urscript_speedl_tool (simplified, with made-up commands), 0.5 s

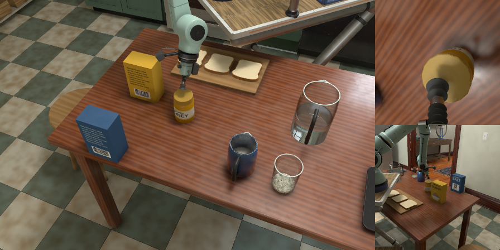R -51 785 856, -20 91 -36, -46 24 86, 40. Camera 924, -3 75 66, 100 4 0

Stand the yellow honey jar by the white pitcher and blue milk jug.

speedl(in_tool([-0.005, 0.004, 0.010, -0.11, -0.14, 0.00]), a=5)
rq_move(255)
